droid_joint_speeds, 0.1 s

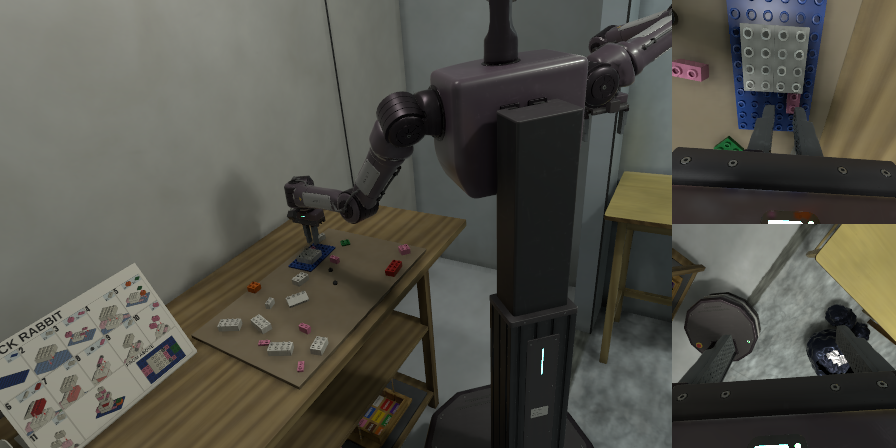R joints 0 113 -14 108 -70 18 108, 369 -490 299, 0 0 -100, 0 -100 0, 110. L joints 25 20 28 56 -52 -85 -24, 514 473 62, 0 0 -100, 67 74 0, 20. Torso joints 856. Base. Camera -957 487 864, 89 -6 -46, -15 -98 -15

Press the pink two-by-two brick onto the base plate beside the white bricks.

[-0.01, 0.00, 0.02, 0.00, 0.00, 0.00, 0.00, 0.00, -0.33, -0.59, 0.26, 0.82, -0.55, -0.45, 0.06, 0.62, 0.000, 0.000, 0.000, 0.00]
